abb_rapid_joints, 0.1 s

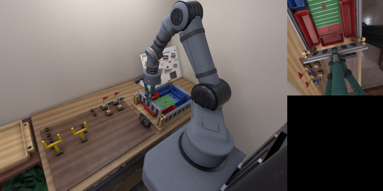R joints 55 -53 34 118 -9 33 49, 481 -142 146, 0 0 -100, -86 -51 0, 12. Torso joints 914. Base. Camera -5 326 719, 59 -51 -63, -61 -79 6
MoveAbsJ [54.8,-52.6,33.9,118.0,-8.7,32.5,49.4], vmax, fine, tool0;
g_MoveTo 11.7;
Set_torso [914.0];
Set_base [0.0,0.0,0.0];

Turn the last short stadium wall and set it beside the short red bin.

MoveAbsJ [54.8,-52.6,33.8,118.0,-8.8,32.6,49.5], vmax, fine, tool0;
g_MoveTo 6.9;
Set_base [0.0,0.1,0.0];
